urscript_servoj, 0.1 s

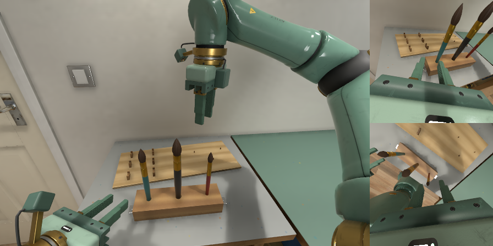R joints 152 58 -104 105 -112 137 -23, 447 -305 1101, 2 1 -100, 35 -94 0, 38. L joints 80 31 -78 130 39 -58 -113, 481 -69 933, 51 -78 -36, -84 -54 0, 32. Torso joints 194. Base. Head -38 27. Camera 206 -56 1255, 70 -55 -46, -61 -79 0
servoj([2.6589, 1.0183, -1.8181, 1.8391, -1.9525, 2.3981, -0.4088]) # right
rq_move(166) # right
servoj([1.3908, 0.5456, -1.3606, 2.2767, 0.6814, -1.0169, -1.9690]) # left
rq_move(180) # left
set_torso([0.194])
set_base([0.000, 0.000, 0.0000])
set_head([-0.6618, 0.4724])

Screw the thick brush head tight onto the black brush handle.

halt
